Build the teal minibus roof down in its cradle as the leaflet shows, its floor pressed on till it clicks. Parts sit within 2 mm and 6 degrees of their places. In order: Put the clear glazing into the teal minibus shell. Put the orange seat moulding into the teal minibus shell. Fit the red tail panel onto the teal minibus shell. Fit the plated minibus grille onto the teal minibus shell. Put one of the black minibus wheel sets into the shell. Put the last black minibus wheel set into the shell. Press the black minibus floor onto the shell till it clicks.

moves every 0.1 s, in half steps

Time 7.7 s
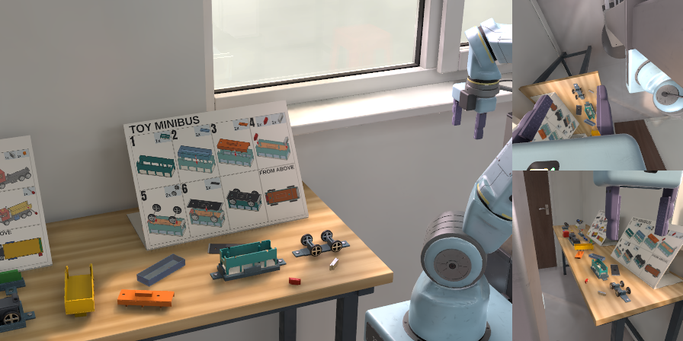C525 R614675660500600501536501407072e639612583

R500500500500500500460
R492502500500500500460
R479508498500498500460
R458516496500496500460
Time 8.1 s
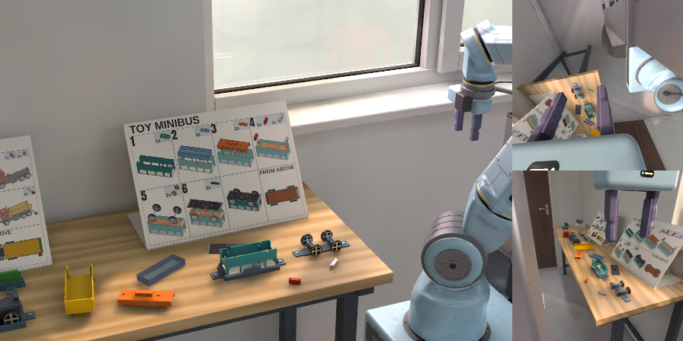C525 R611676659500600501537501407041e639611583

R438522496500494500461
R419528497500492500500
R405532497500492500500
R400534494500492500500
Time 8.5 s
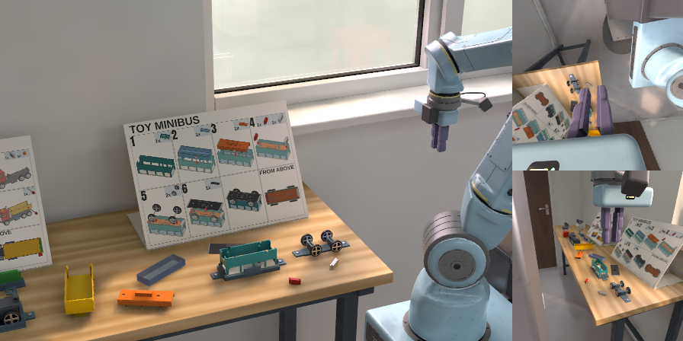C525 R595682659500600500542500409011e633608590

R400534494500492500500
R400534494500490500500
R398534495499490501500
R407532496500492503500
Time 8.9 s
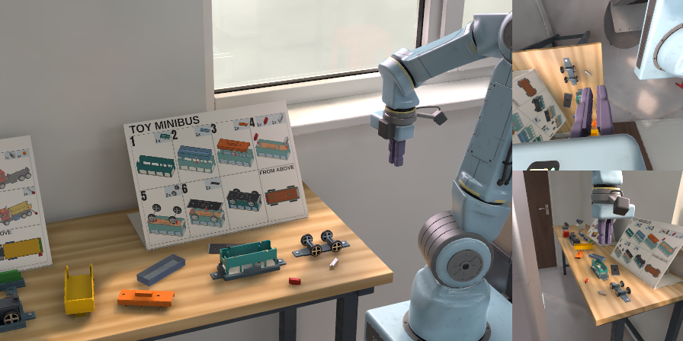C525 R570691657501600500549499413008e617603599

R418528496501494501500
R427526496500494500500e397484505
R439524498499494501500e390486490
R458514499e420494486
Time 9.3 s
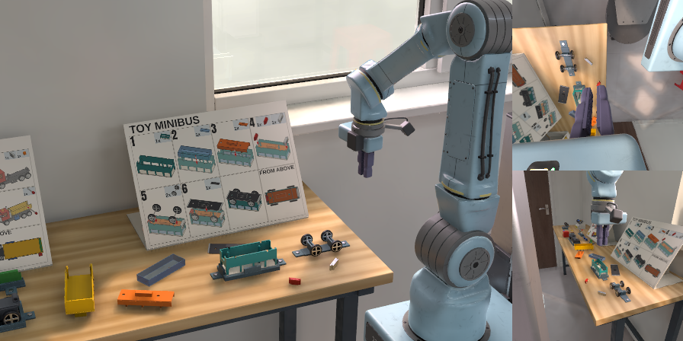C525 R555696656501600500553499415008e595600600

R472506500501498501500e494502517
R473508501e539508549
R472512502500498500500e533510554
R469512499500496500500e515510544
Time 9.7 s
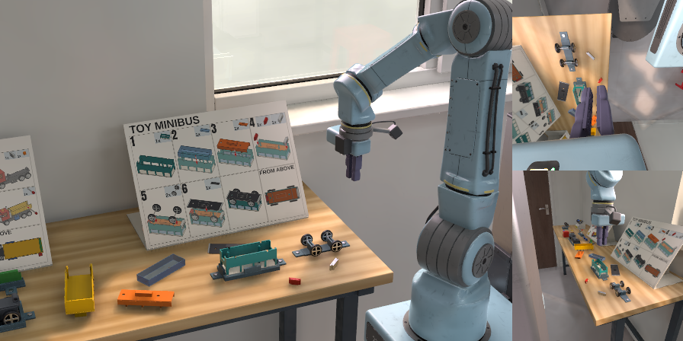C525 R549698656500600500554500416008e597601608

R465512498e511512545
R455516499500496500500e509518564
R439520498501494499500e503526583
R429524496501494499500e493534593
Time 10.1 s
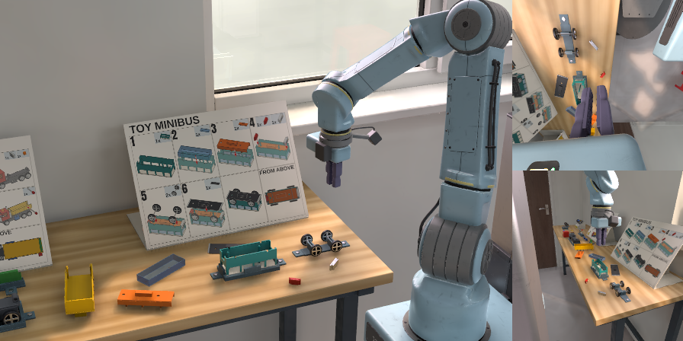C525 R538702656501600500557500418008e598605622

R419528497501492501500e478544604
R408530497501492501500e463554611
R401534496500492500500e443558599
R400536494500492500500e422552575
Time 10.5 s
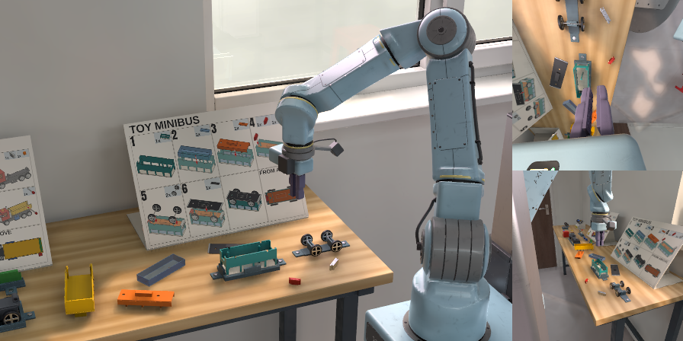C525 R517709655501600500562500421008e590617645

R398534495500490500500
R398534495501490501500
R400534494500492503500
R403532494500492503500
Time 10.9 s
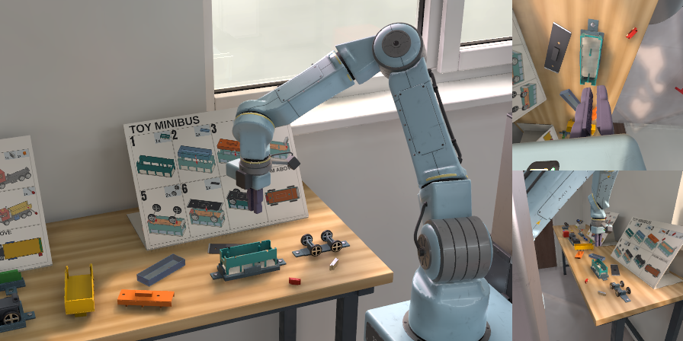C525 R495717654500600500567500426008e569627655

R401534496500490500500
R398534495500490500500
R398534495501492501500
R400534497501492501500
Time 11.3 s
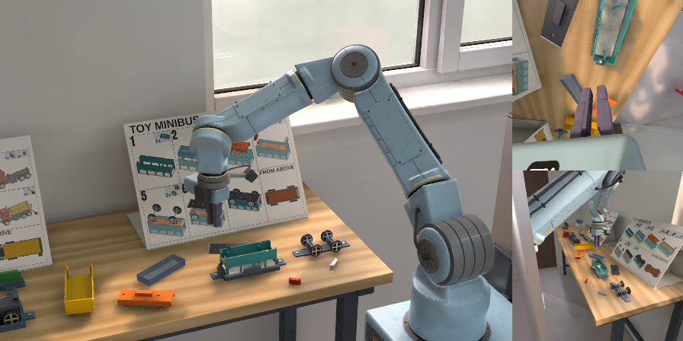C525 R472724652501600500572500431008e549639658

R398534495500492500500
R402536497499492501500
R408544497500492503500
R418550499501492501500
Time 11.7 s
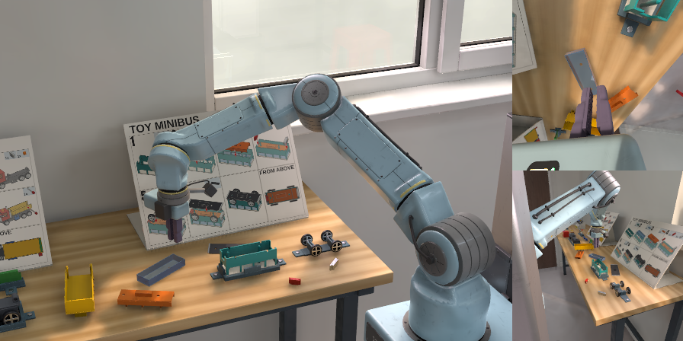C525 R451734651501600500576500435008e530654655

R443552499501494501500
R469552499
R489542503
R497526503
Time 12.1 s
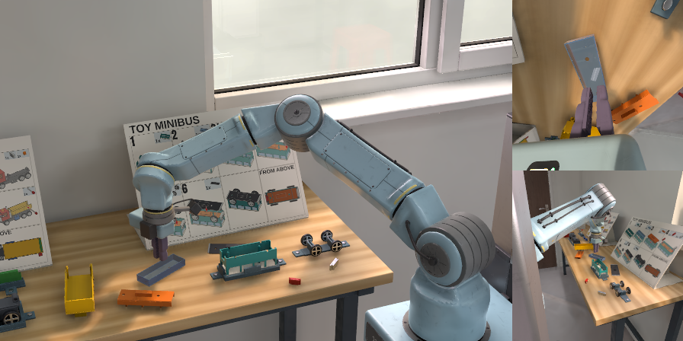C525 R445744651500600501577500437008e521664653

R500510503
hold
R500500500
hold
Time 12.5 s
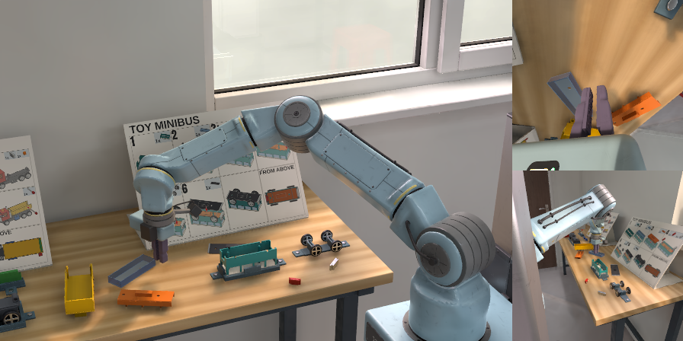C525 R445745651500600501577501437008e521665654

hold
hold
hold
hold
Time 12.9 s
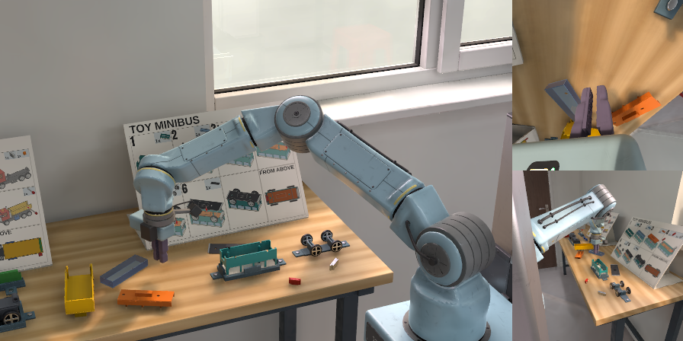C525 R445745651500600501577501437008e521665654

R497492500
R490486501500498500500
R470486501500496500500
R452492499500496500500
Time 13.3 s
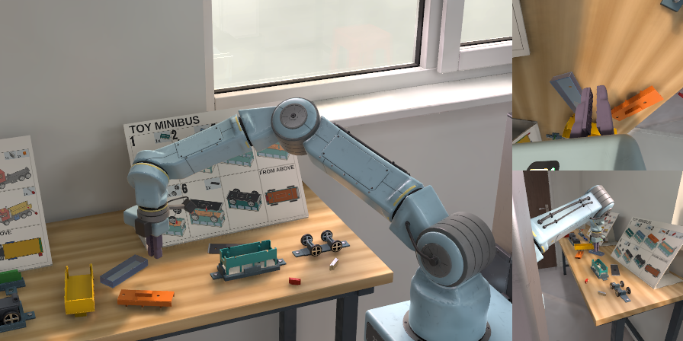C525 R440742652500600501579501438008e519666652

R438498499499494501500
R435502502499494501500
R443506502501494501500
R455508499
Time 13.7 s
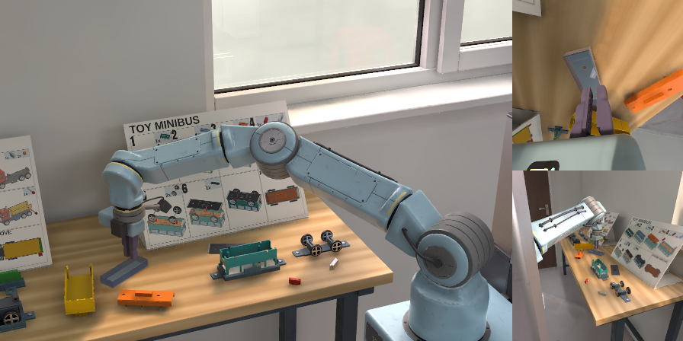C525 R429742652499600500581501441008e508675643

R472508500500498500500
R484510501500498500500
R494508500
hold
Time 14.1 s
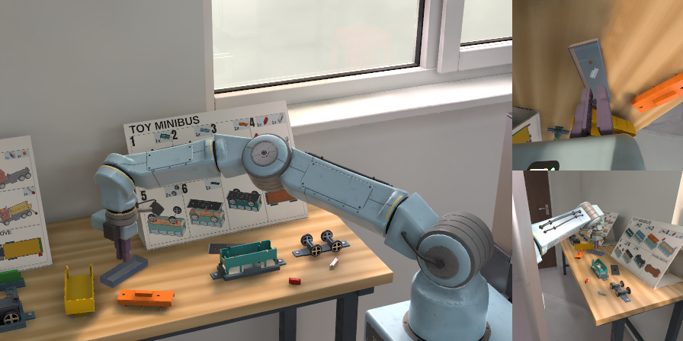C525 R424744652499600501582501443008e504680639

R500500500
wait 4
R500506500
R500512500
R500520500501500501500
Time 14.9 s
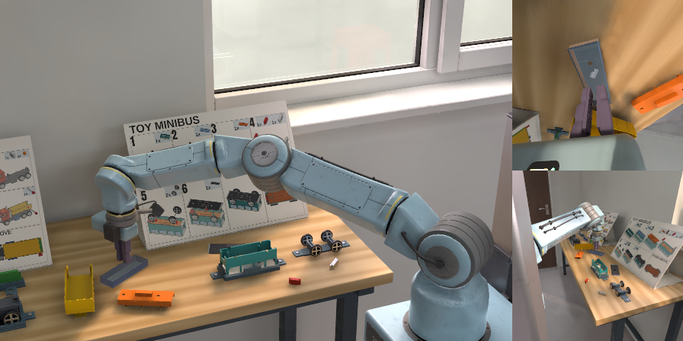C525 R424745652499600501582501443008e504681639

R500524500
R500520500
R499514501
R500508500
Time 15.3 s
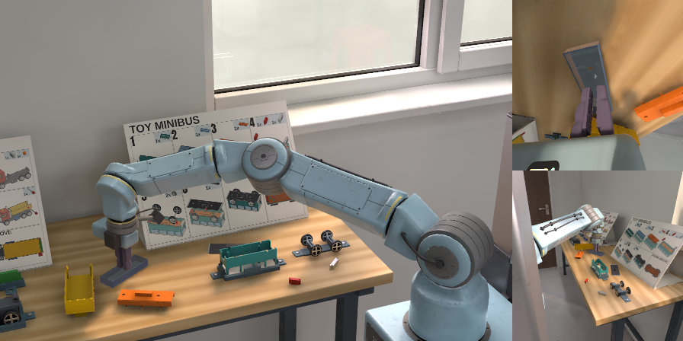C525 R424750652498600501582502443008e504683640

R500506500
R503504500
R504502499500500500510
hold
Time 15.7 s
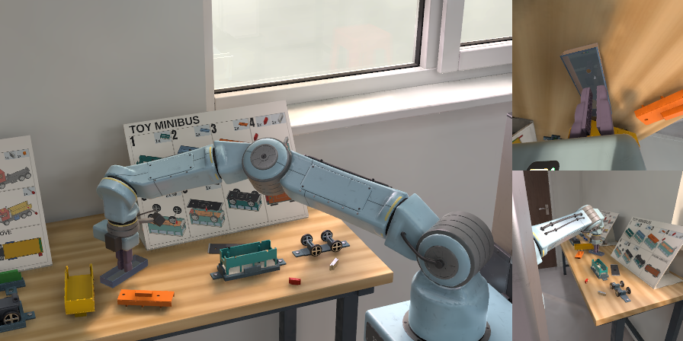C525 R425751651498600501582502443011e505683640

hold
hold
hold
hold
R500486500
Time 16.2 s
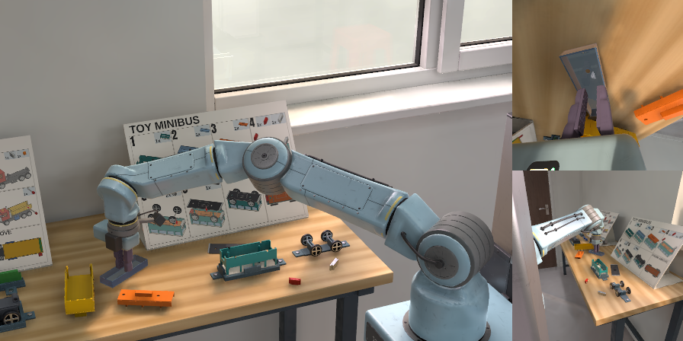C525 R425750651498600501582502443015e505683640

R503470500
R521456499500504500500
R544450502500510500500
R566456505500516500500e562420543
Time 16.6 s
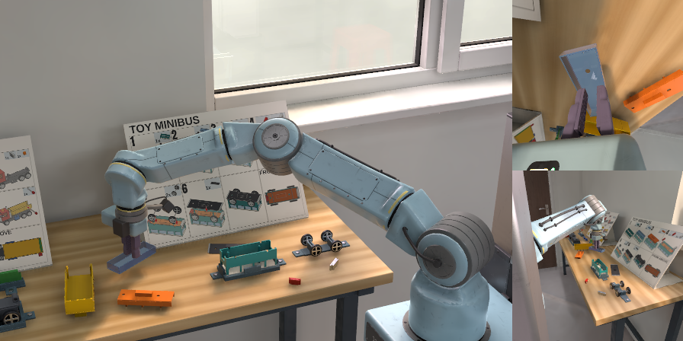C525 R432741652498600502579503438015e510674644

R585470504500520500500
R596478504500524500500
R600482506497526500500
R603484506499526499500
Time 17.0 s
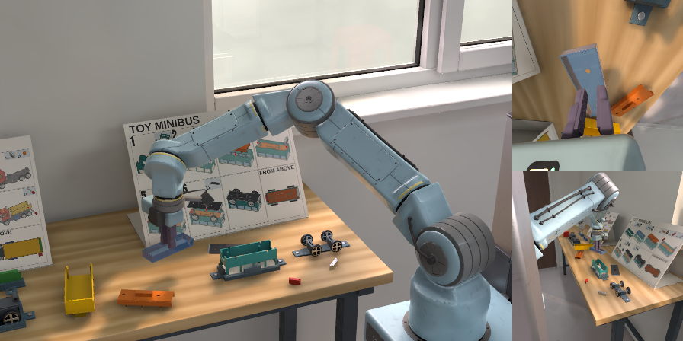C525 R450737653498600501568502427015e527657655

R605484505500526500500
R603482503500524500500
R603482506499524499500
R600484506499524499500e576446504
